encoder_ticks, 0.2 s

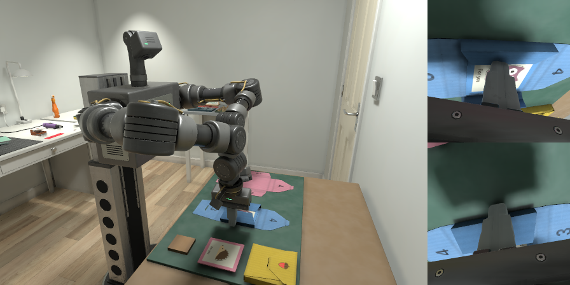R joints 102 35 -113 111 -63 6 75, 490 -208 32, 0 15 -99, -100 -1 0, 0. L joints 98 -4 -108 100 -56 -16 100, 485 -104 33, 28 -31 -91, 96 1 29, 0. Torso joints 642. Base. Camera 673 -869 521, -33 89 -32, 94 34 -1
3212,2443,760,3313,1331,2117,2904,0,3165,1998,821,3186,1406,1871,3188,0,642,0,0,2048

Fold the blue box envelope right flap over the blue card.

3193,2467,786,3315,1367,2127,2891,0,3156,1996,816,3178,1411,1870,3181,0,643,0,0,2048
